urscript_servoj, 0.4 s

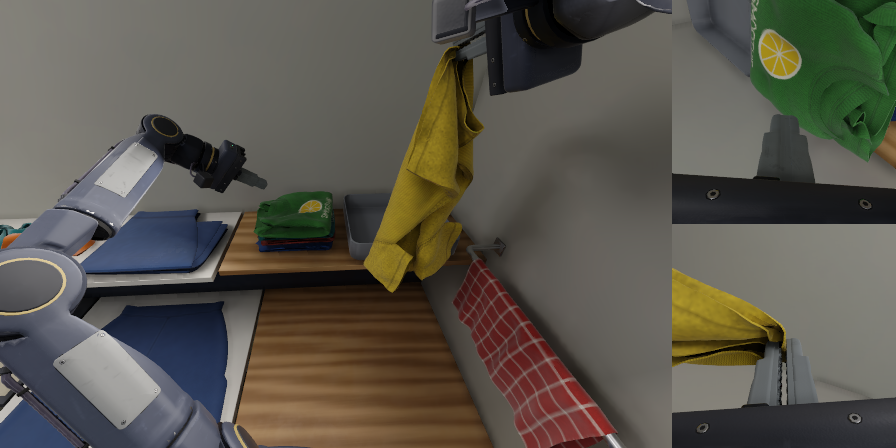R joints -100 13 -57 57 -29 55 -90, 440 -14 1630, 92 33 -21, 9 36 93, 4. L joints 64 22 65 59 0 76 -164, 538 378 1347, 59 -52 -62, -23 63 -74, 0. Torso joints 593. Base. Head 17 36. Camera 56 28 1624, 78 24 -58, 30 -95 0
servoj([-1.7377, 0.2308, -0.9923, 0.9917, -0.4983, 0.9568, -1.5631]) # right
rq_move(246) # right
servoj([1.1158, 0.3858, 1.1364, 1.0227, 0.0052, 1.3260, -2.8650]) # left
rq_move(255) # left
set_torso([0.593])
set_base([0.000, 0.000, 0.0000])
set_head([0.3015, 0.6201])

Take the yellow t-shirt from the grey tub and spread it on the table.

servoj([-1.7380, 0.2305, -0.9924, 0.9921, -0.4989, 0.9558, -1.5624]) # right
rq_move(242) # right
set_base([0.000, 0.000, 0.0003])
